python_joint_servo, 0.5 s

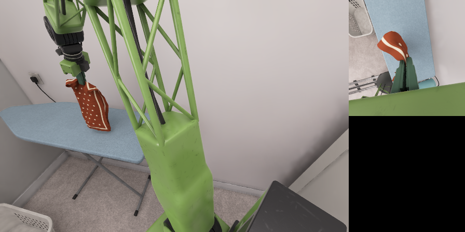R joints 1 13 109 0 41 -35, 749 -14 1188, 30 -1 -95, 53 -83 17, 3. Torso joints 580. Base. Camera 0 134 1513, 55 -55 -63, -71 -71 0
arm.servo_j([0.020, 0.230, 1.897, -0.003, 0.710, -0.612])
arm.gripper.move(0.003)
torso.move(0.580)
base.move(0.000, 0.000, 0.000)

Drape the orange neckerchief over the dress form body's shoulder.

arm.servo_j([0.127, 0.091, 1.980, -0.011, 0.730, -0.256])
arm.gripper.move(0.000)
